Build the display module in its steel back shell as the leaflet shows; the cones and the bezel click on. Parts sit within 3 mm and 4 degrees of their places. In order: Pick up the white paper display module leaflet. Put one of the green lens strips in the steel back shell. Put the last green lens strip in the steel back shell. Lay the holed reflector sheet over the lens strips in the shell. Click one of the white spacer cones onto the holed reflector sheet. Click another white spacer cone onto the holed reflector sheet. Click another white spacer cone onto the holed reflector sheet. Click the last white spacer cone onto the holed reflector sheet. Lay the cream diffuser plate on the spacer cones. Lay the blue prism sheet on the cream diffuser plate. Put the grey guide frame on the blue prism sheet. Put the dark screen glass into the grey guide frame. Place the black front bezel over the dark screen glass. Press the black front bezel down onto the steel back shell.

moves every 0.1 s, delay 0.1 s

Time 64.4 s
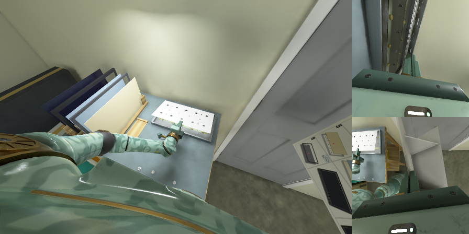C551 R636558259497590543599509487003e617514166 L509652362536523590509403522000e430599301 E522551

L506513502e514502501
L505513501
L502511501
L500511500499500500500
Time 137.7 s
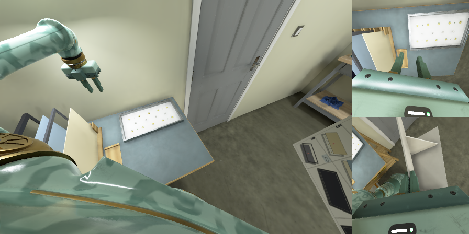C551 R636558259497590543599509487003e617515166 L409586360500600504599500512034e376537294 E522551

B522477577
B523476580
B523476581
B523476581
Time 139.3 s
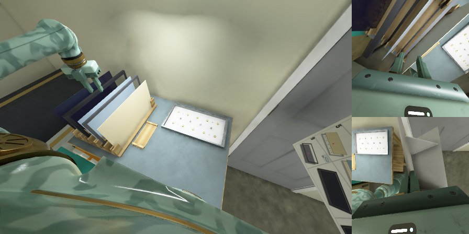C551 R636558259497590543599509487003e617515166 L409586360500600504599500512034e376537294 E522551

hold
hold
hold
hold
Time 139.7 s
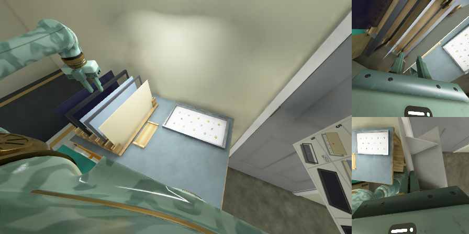C551 R636558259497590543599509487003e617515166 L410586360500600504599500512034e376537294 E522551

hold
hold
hold
L516507508500507500500
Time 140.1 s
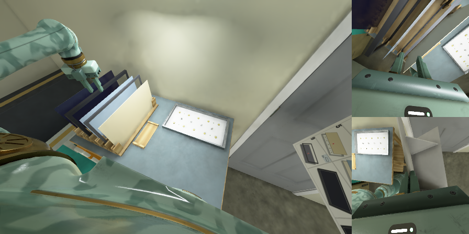C551 R636558259497590543599509487003e617514166 L409586360500600504599500512034e376537294 E522551

L533515516499514499500
L539518519499517499500
L535518517499517499500
L530517513499517499500
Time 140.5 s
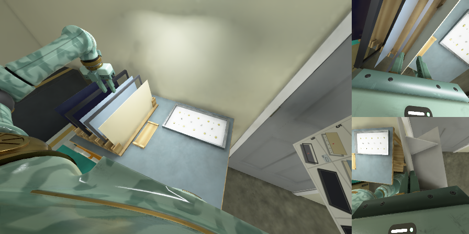C551 R636558259497590543599509487003e617514165 L423593366502600502600498492034e383549302 E522551

L525517510499517499500
L519516509499517499500
L514514507499515500500
L509510504500510500500
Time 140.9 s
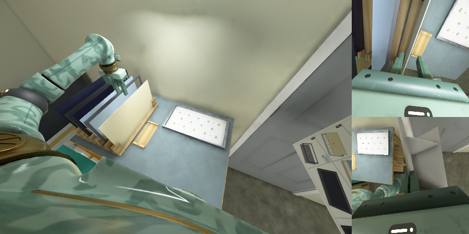C551 R636558259497590543599509487003e617515166 L433600371503600499594497467034e393559311 E522551

L505506502500505500500
L502502500
hold
hold
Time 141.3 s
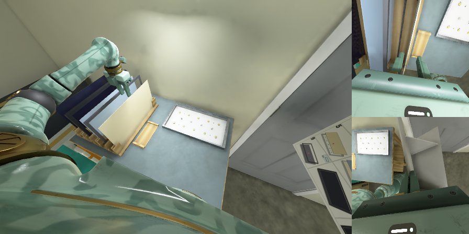C551 R636558259497590543599509487003e617515166 L435602371503600498592497460034e396561312 E522551

hold
L499512499
L500523497
L500526498
L500523499
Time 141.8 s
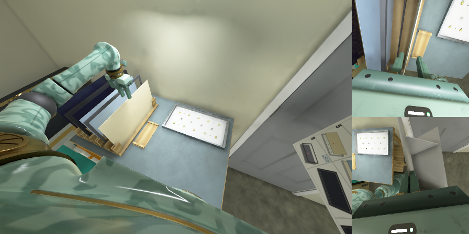C551 R636558259497590543599509487003e617514166 L435607371503600498592497460034e395563311 E522551

L501518499
L501512500
L500506500
hold
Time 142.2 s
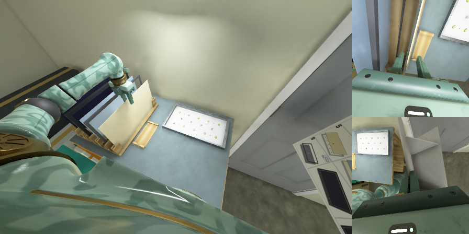C551 R636558259497590543599509487003e617514166 L435616371503600498592497460034e396567310 E522551

hold
L499499500500500500466
hold
hold
